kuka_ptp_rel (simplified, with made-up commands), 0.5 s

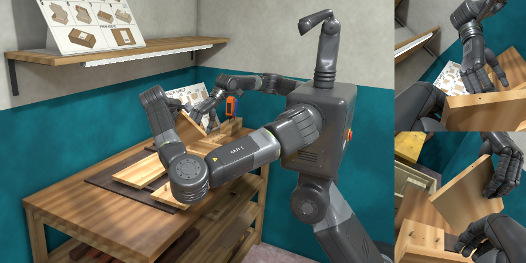R joints 89 37 -82 112 87 -49 8, 416 20 245, 1 18 -98, 36 92 17, 35, tips 14 22 124, 21 72 125, 5 72 125, -13 72 122, -28 74 109. L joints 60 54 -39 105 111 -63 -38, 459 150 303, 16 -40 -90, -20 88 -43, 11, tips 15 -33 124, 21 -59 125, 4 -58 125, -13 -59 121, -27 -56 109. Torso joints 314. Base. Camera -175 1117 689, 46 -82 -34, -87 -50 3

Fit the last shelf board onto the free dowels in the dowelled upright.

R: PTP_REL {A1 1.03, A2 -4.82, A3 -1.52, A4 -1.06, A5 -0.91, A6 -2.94, A7 -2.70}
R: GRIP(35.0)
L: PTP_REL {A1 -5.86, A2 7.97, A3 0.16, A4 12.46, A5 -9.85, A6 4.18, A7 -8.66}
L: GRIP(0.0)
